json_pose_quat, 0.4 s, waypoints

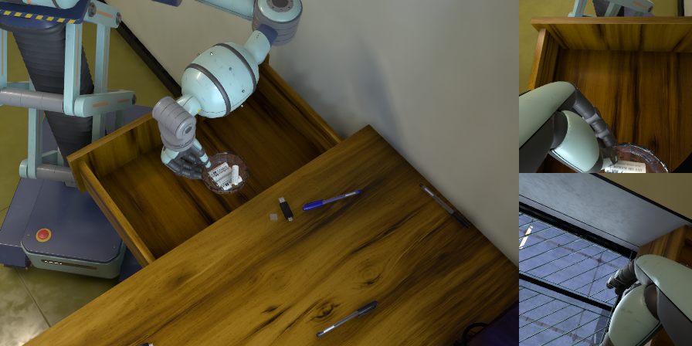R 441 -83 1128, 10 98 17, 99 -8 -14, 96, tips 15 -12 123, 21 106 124, 4 106 125, -13 107 122. L 340 452 869, -5 61 -79, 20 78 59, 2, tips 15 -37 124, 20 -53 125, 4 -54 125, -12 -47 121. Camera 1054 608 1986, -54 -2 -84, -13 99 5
{"right": {"position": [0.441, -0.083, 1.128], "rotation": [0.552, -0.506, -0.397, -0.531], "gripper": 0.096, "thumb": [0.015, -0.012, 0.123], "index": [0.021, 0.106, 0.124], "middle": [0.004, 0.106, 0.125], "ring": [-0.013, 0.107, 0.122]}, "left": {"position": [0.340, 0.452, 0.869], "rotation": [0.054, -0.086, -0.942, -0.320], "gripper": 0.002, "thumb": [0.015, -0.037, 0.124], "index": [0.020, -0.053, 0.125], "middle": [0.004, -0.054, 0.125], "ring": [-0.012, -0.047, 0.121]}}

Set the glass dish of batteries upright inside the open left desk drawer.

{"left": {"position": [0.293, 0.410, 0.826], "rotation": [0.055, -0.085, -0.942, -0.319], "gripper": 0.000, "thumb": [0.018, -0.053, 0.117], "index": [0.020, -0.042, 0.120], "middle": [0.005, -0.047, 0.121]}}
